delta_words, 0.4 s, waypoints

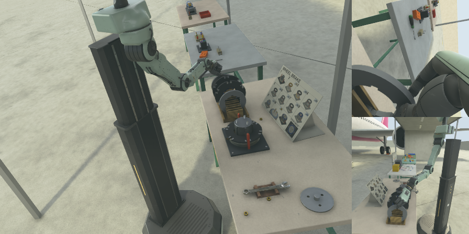R 154 974 1870, 64 76 8, -9 -3 100, 0, tips 20 42 148, 22 67 150, 8 53 87, -13 48 78. Base. Camera 1156, -11 56 82, 98 19 0

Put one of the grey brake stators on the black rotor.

R up 6t504532486i506470485m500500494r500500495 B500500500
